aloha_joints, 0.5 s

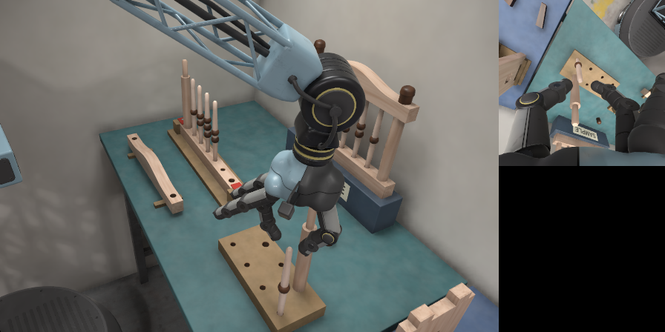R joints 73 44 33 85 -24 63 -151, 511 -576 251, -4 6 -100, -45 89 8, 33, tips 0 -29 176, 30 125 157, 0 27 178, -30 125 157. Torso joints 536. Base. Camera 146 -923 758, 49 64 -59, 81 -59 4
[1.282, 0.762, 0.582, 1.491, -0.426, 1.098, -2.637, 0.22, 0.000, -0.029, 0.176, 0.030, 0.125, 0.157, 0.000, 0.027, 0.178, -0.030, 0.125, 0.157, 0.536, 0.000, 0.000, 0.000]

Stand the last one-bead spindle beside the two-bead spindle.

[1.284, 0.804, 0.584, 1.505, -0.458, 1.055, -2.615, 0.09, 0.000, -0.019, 0.176, 0.030, 0.124, 0.158, 0.000, 0.016, 0.178, -0.030, 0.125, 0.157, 0.536, 0.000, 0.000, 0.000]
